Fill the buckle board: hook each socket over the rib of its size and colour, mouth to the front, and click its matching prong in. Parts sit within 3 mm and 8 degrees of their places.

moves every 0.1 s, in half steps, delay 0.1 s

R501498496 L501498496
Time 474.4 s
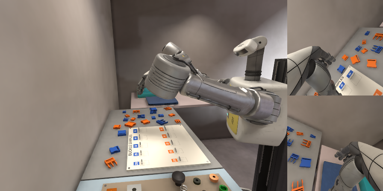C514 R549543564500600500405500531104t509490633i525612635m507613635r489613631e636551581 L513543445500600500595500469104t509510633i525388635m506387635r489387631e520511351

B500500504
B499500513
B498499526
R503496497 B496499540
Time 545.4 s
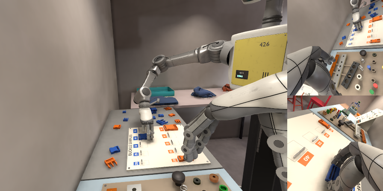C514 R508599432501600500507500400043t513519634i525579635m507579635r489547560e535507524 L537539296500600500574500433104t509510633i525388635m506387635r489387631e641483265

R500498500i500501500
Rt500501500m500501500
Rt500498500i500503500m500503500
R502494501t499495500i500507500m500506500r500499503
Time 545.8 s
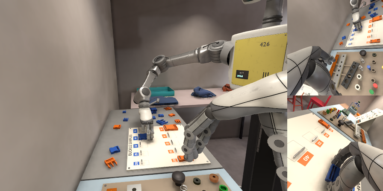C514 R507599432501600500507500400047t513517634i525580635m507581636r489547560e535507524 L537539296500600500574500433104t509510633i525388635m506387635r489387631e641484265

R502490501t499493500i500509500m500509500r500497506
R501486502t499493500i500510500m500510500r500497507
R503480503t499493500i500510500m500510500r500498507
R503470505500498500500t499494500i500508500m500508500
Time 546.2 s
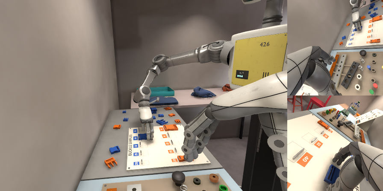C514 R507597432501600500507500400066t512510634i525592636m507592636r489544567e535506524 L537539296500600500574500433104t509510633i525388635m506387635r489387631e641484265

R503462513500494500500i500504500m500504500r500500503
R505460536500486500500i500501500
R508462564500474500500
R512474596500462500500
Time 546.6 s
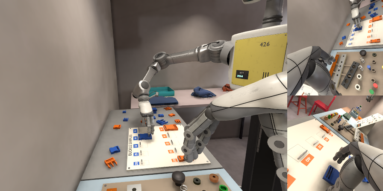C514 R508589437500600500514500401076t511505634i525597636m507597636r489543571e537502528 L537539295500600500574500433104t509510633i525388635m506387635r489387631e641484265

R512484617500452500500
R514492628501448498500
R513498630501448498500
R513500630501448498500
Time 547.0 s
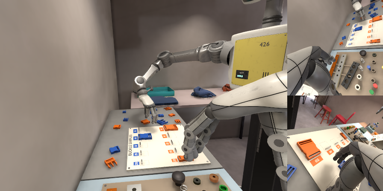C514 R511586462500600500547500412076t511505634i525597636m507597636r489543571e545499538 L537539296500600500575500433104t509510633i525388635m506387635r489387631e641484265

R513500630500446500500
R513500630502446501500e516482517
R515502630502446499500e510484511
R515500630502446499500e510486511
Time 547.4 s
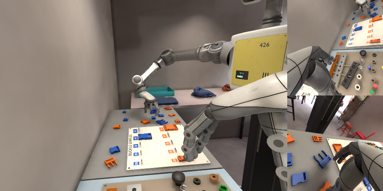C514 R513586489499600499578500437076t511505634i525597636m507597636r489543571e551496545 L537539296500600500574500433104t509510633i525388635m506387635r489387631e641484265

R515498630502448499500
R514502632504448501500
R515506630504446501500
R515512630502446499500
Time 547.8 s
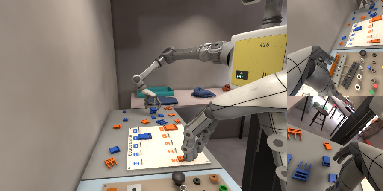C514 R516587517499600499596500471076t511505634i525597636m507597636r489543571e556492548 L537539296500600500574500433104t509510633i525388635m506387635r489387631e641484265

R514520626502448499500
R513528615504454501500
R512530596504460501500
R508524564502472501500
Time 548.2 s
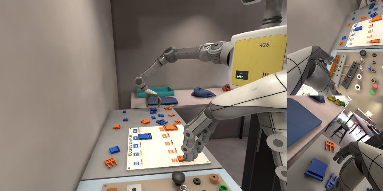C514 R519591542500600499600500507076t511505634i525597636m507597636r489543571e559491551 L537539296500600500575500433104t509510633i525388635m506387635r489387631e641484265

R505516535502486501500
R503508513502494501500
hold
hold
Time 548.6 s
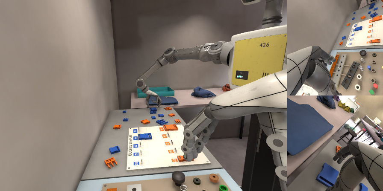C514 R520595549500600499599500517076t511505634i525597636m507597636r489543571e560493551 L537539296500600500575500433104t509510633i525388635m506387635r489387631e641484265

R502498501502500501500
R502500501i500499500m500498500
R502510499t501504500i500496500m500495500
R502520499i500496500
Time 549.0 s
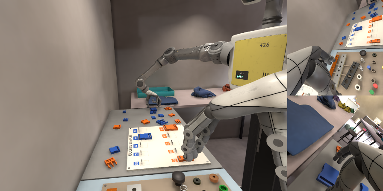C514 R520595549500600500599500517075t511505634i525597636m507596636r489543571e560493551 L537539296500600500574500433104t509510633i525388635m506387635r489387631e641484265

R502522499502500501500i500496500m500495500
R502518501t501504500i500496500m500495500
R504514501i500496500m500495500
R504510499t501504500i500495500m500495500
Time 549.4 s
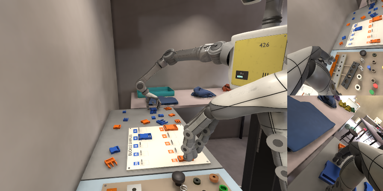C514 R520600549500600501599500517064t512510634i525591636m507589636r489543571e558496550 L537539296500600500574500433104t509510633i525388635m506387635r489387631e641484265

R502504499t501504500i500495500m500494500
Rt501504500i500495500m500494500
Rt501504500i500495500m500494500
Rt501504500i500495500m500494500
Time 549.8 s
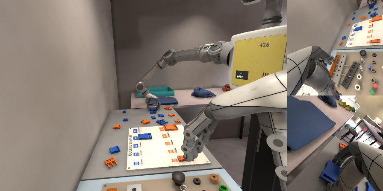C514 R520601549500600501599500517053t513515634i525585636m507582636r489543571e558497550 L537539296500600500574500433104t509510633i525388635m506387635r489387631e641484265

Rt500499500i500495500m500500499
Ri500495500
Rt500502500i500499500m500498500
Rt501508500i500499500m500495500r500500499
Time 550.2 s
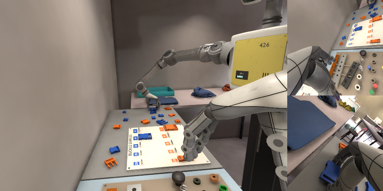C514 R520601549500600501599500517051t512513634i525579636m507581635r489543571e558497550 L537539296500600500575500433104t509510633i525388635m506387635r489387631e641484265

Rt501513499i500497499m499494499r500500497
Rt501514498i500495499m499494498
R502490501t501512498m500493498r500500497
R502478499t501512498i499495499r500500497
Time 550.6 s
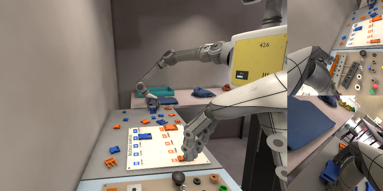C514 R520601549500600501599500517047t513516634i526580635m507579635r489543568e558497550 L537539296500600500574500433104t509510633i525388635m506387635r489387631e641484265

R501464496t501512499r500500497
R501454488t501512499r500501497
R495450465t501512499r500501497
R487454441500502500500t501512498r500501497e485482488
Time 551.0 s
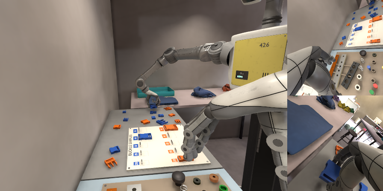C514 R520593547500600501599500517047t513516634i525580635m507579635r489544564e560492551 L537539296500600500574500433104t509510633i525388635m506387635r489387631e641484265

R482468412t500512498r500501497e471496478
R477480391498504499500t500512498e461508469
R476490382t500512499r500501499
R476496382500504500500t500512499r500501499
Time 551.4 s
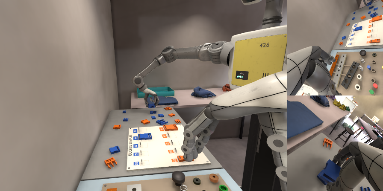C514 R515587527500600501599500515047t513516634i525580635m507579635r489545561e555490548 L537539296500600500575500433104t509510633i525388635m506387635r489387631e641484265

R478498382500504500500t500512499
R476498380498504499500t500512498
R476498380498504499500t500512498
R476500382t500512498
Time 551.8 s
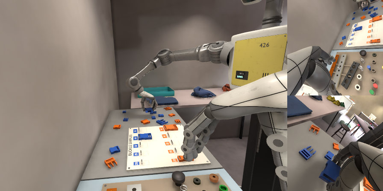C514 R509587502500600501599500512047t513516634i525580635m507579635r489546560e545496538 L537539296500600500574500433104t509510633i525388635m506387635r489387631e641484265

R476500382500504500500t500512499
R476502382t500512499
R476512382498504501500t500512499
R477520384t500512498
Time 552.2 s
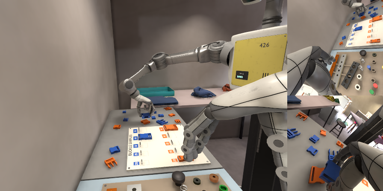C514 R503588476501600501600499510047t513516634i525580635m507579635r489546560e534502523 L537539296500600500574500433104t509510633i525388635m506387635r489387631e641484265

R480526397499502502500t500512498
R484528413499502502500t500512498
R490524444t500512499
R495516474t500512499
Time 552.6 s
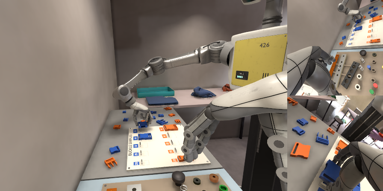C514 R498594455501600501600499508047t513516634i525580635m507579635r489546560e526510505 L537539295500600500574500433104t509510633i525388635m506387635r489387631e641484265

R500508494t500512499
R502502501t500512499
Rt500512499
Rt500512498
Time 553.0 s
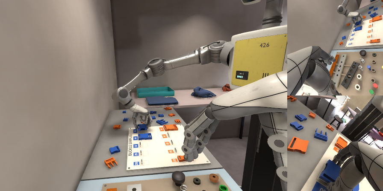C514 R498595453500600500600500508047t513516634i525580635m507579635r489546560e526512502 L537539296500600500575500433104t509510633i525388635m506387635r489387631e641484265

Rt500512498
R503502503498502501500t500512498
R503504505495502505500t500512499
R503506505t500512499
R501508502t500512499
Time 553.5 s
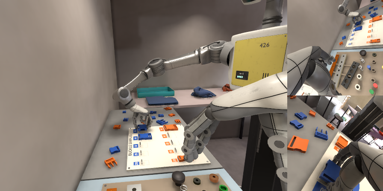C514 R498596453498600498600502507047t513516634i525580635m507579635r489546560e526512503 L537539296500600500574500433104t509510633i525388635m506387635r489387631e641484265

R500512500t500512499
R502512501t500512499
R502508501t500512499
Rt500512498
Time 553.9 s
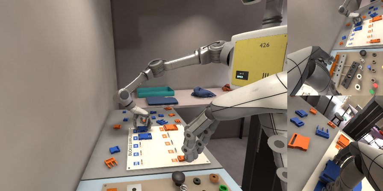C514 R498599453498600498600502507047t513516634i525580635m507579635r489546560e526513503 L537539295500600500575500433104t509510633i525388635m506387635r489387631e641484265

Rt500512498
Rt500512499
Rt500509499i500497499m499495498
R502496501t500503500i500499500m500498500
Rt500499500i500501500m500501500
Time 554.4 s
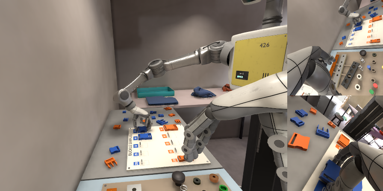C514 R498599453498600498600502507047t513516634i525580635m507579635r489546560e526514503 L537539296500600500574500433104t509510633i525388635m506387635r489387631e641484265

R501496502
Rt500499500i500501500m500501500
Ri500501500m500501500
Rt500497500i500503500m500503500
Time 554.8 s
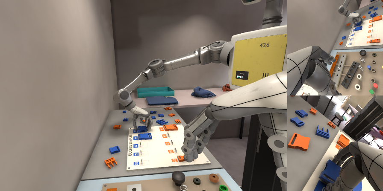C514 R498599453498600498600502507050t513514634i525581635m507581635r489546560e526514503 L537539296500600500574500433104t509510633i525388635m506387635r489387631e641484265

R502494501t499495500i500508500m500510500r500499503
R502490501t499492500i500511500m500512500r500498506
R502486501t499491500i500511500m500512500r500497507
R504484501t499492500i500510500m500509500r500499506
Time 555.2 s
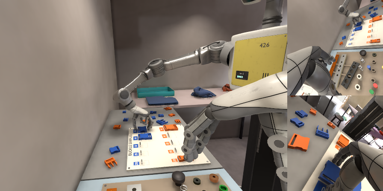C514 R498598453498600498600502507064t512509634i526589635m507590636r489545563e526513503 L537539296500600500574500433104t509510633i525388635m506387635r489387631e641484265

R505478503500502500500t499496500r500500505
R508472508500506500500t500499500r500500503e499480510
R521468522500522500500
R540470537501542498500r500500501
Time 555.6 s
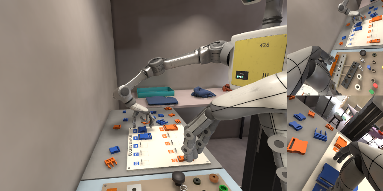C514 R498593453498600498600502505081t511502634i526599635m507599636r489544570e526510506 L537539296500600500574500433104t509510633i525388635m506387635r489387631e641484265

R560482555501562498500
R573492569499576498500
R579504575499582498500
R577512574499582496500
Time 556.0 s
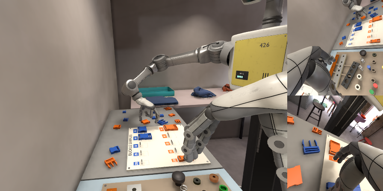C514 R510589464498600500593502464080t511502634i526599635m507599636r489544571e537505527 L537539296500600500574500433104t509510633i525388635m506387635r489387631e641484265

R571518567499576496500
R560520555499564498500
R540518537498542499500
R522512520498522499500
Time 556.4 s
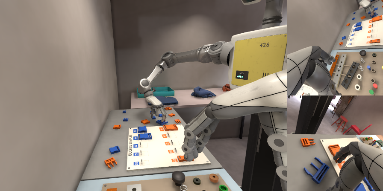C514 R524593477500600501561501420080t511502634i526599635m507599636r489544571e556499548 L537538296500600500575500433104t509510633i525388635m506387635r489387631e641484265

R511506507
hold
R502500501500500500500
hold
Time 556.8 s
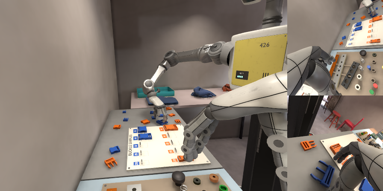C514 R527595480500600500552500415080t511502634i526599635m507599636r489544571e560499551 L537539296500600500575500433104t509510633i525388635m506387635r489387631e641484265

hold
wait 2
R502498499
hold
hold
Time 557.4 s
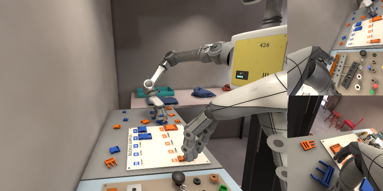C514 R527595480500600500552500415080t511502634i526599635m507599636r489544571e560499551 L537539296500600500574500433104t509510633i525388635m506387635r489387631e641484265

hold
R502510501t500502500i500496500m500497500
R502522501t501503500i500494500m500495500
R504524501t501504500i500494500
R502518501t501504500i500494500m500495500
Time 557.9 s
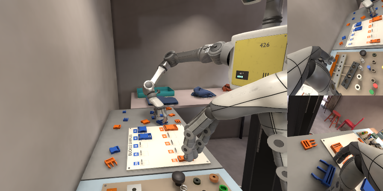C514 R527597480500600500552500415076t511504634i525595635m507596636r489544571e559500551 L537539296500600500574500433104t509510633i525388635m506387635r489387631e641484265

R502514501t501504500i500494500m500495500
R502510501t501504500i500495500m500495500
Rt501504500i500495500m500495500
R502500499t501504500i500495500m500495500
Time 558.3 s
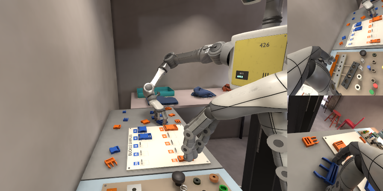C514 R527601480500600500552500415064t512509634i525588635m507590636r489544571e559502550 L537539296500600500574500433104t509510633i525388635m506387635r489387631e641484265

Rt501504500i500495500m500495500
Rt501504500i500495500m500494500
Rt500499500i500501500m500494500
Rt500508500i500497500m500496499
